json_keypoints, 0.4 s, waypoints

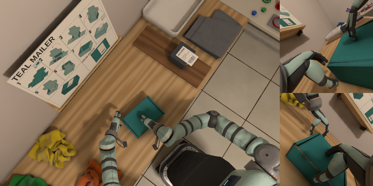R 546 15 84, 9 0 -100, 100 3 9, 71, tips 13 -2 105, 18 81 105, 3 82 105. L 668 107 61, 8 -34 -94, -68 67 -30, 57, tips 12 -5 105, 18 -74 105, 4 -74 105. Base. Camera 526 97 1197, 15 -15 -98, -69 -72 0
{"right": {"points": [535.1, 14.6, 203.2, 500.7, 13.2, 79.6, 591.0, 16.3, 87.7], "thumb": [12.5, -2.0, 104.6], "index": [17.5, 80.8, 105.3], "middle": [3.2, 82.0, 105.1]}, "left": {"points": [658.8, 148.3, 173.8, 641.9, 133.1, 49.8, 694.4, 81.7, 72.9], "thumb": [12.3, -4.6, 104.8], "index": [17.8, -74.3, 105.3], "middle": [3.6, -74.1, 105.1]}, "base": [0.0, 0.0, 0.000]}

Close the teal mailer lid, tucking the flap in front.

{"right": {"points": [536.5, 14.6, 204.7, 503.5, 13.4, 81.3, 590.3, 16.4, 88.9], "thumb": [12.5, 0.0, 104.6], "index": [17.5, 77.5, 105.3], "middle": [3.5, 78.9, 105.4]}, "left": {"points": [659.9, 149.8, 177.3, 643.8, 133.7, 53.8, 694.7, 84.0, 76.1], "thumb": [12.4, -4.7, 104.8], "index": [17.8, -71.3, 105.3], "middle": [3.6, -71.1, 105.1]}, "base": [-0.1, 0.1, 0.000]}
